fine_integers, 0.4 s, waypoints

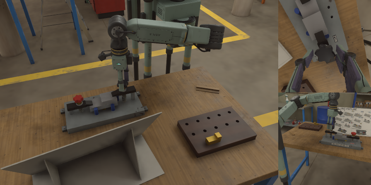R 470 -407 139, 0 0 -100, -91 42 0, 57. Base. Camera 1218 -601 731, -72 26 -65, 36 93 -2
47022,-40688,13924,16843,-26485,-59,5716,0,0,0

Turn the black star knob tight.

47042,-40691,13930,27071,-15952,-44,5719,-14,-8,-5
